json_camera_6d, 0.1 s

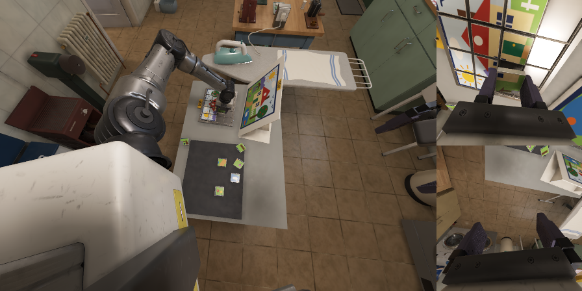R 317 14 237, 0 36 93, -26 -90 35, 94. L 23 -226 909, -15 34 93, 98 19 9, 45. Base. Head 75 69. Camera 814, 0 -36 -93
{"right": {"position": [0.317, 0.014, 0.237], "rotation": [-0.966, 0.241, -0.093, -0.259, -0.900, 0.350], "gripper": 0.094}, "left": {"position": [0.023, -0.226, 0.909], "rotation": [0.150, -0.922, 0.357, 0.977, 0.194, 0.089], "gripper": 0.045}, "base": [0.000, 0.000, 0.000], "head": [1.309, 1.199]}

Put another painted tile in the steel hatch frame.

{"right": {"position": [0.316, 0.014, 0.237], "rotation": [-0.966, 0.241, -0.093, -0.259, -0.900, 0.350], "gripper": 0.094}, "left": {"position": [0.022, -0.225, 0.912], "rotation": [0.155, -0.921, 0.358, 0.977, 0.197, 0.085], "gripper": 0.036}, "base": [0.000, 0.000, 0.000], "head": [1.309, 1.197]}
